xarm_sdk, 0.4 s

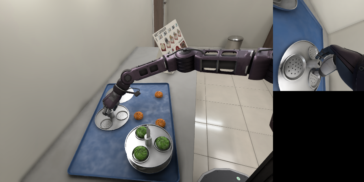R 689 -241 45, 31 -17 -94, 57 82 4, 29, tips 13 18 104, 20 61 105, 5 60 106, -8 34 56, -18 33 50. Base. Camera 486 258 555, 10 -79 -61, -99 -6 -9
arm.set_servo_cartesian([689.0, -241.3, 44.5, 177.8, 20.6, 144.7])
arm.set_gripper_position(310)
arm.move_thumb(12.7, 18.2, 104.5)
arm.move_index(19.8, 60.5, 105.4)
arm.move_middle(4.8, 60.0, 105.6)
arm.move_ring(-8.2, 34.1, 55.7)
arm.move_little(-18.0, 33.0, 50.1)
base.move(0.0, 0.0, 0.0)

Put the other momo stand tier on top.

arm.set_servo_cartesian([689.2, -241.6, 40.6, 177.8, 20.7, 144.7])
arm.set_gripper_position(213)
arm.move_thumb(12.7, 19.6, 104.6)
arm.move_index(19.8, 51.6, 105.4)
arm.move_middle(5.5, 56.3, 105.7)
arm.move_ring(-8.2, 34.1, 55.9)
arm.move_little(-18.1, 33.3, 50.1)
base.move(0.0, -0.2, 0.0)
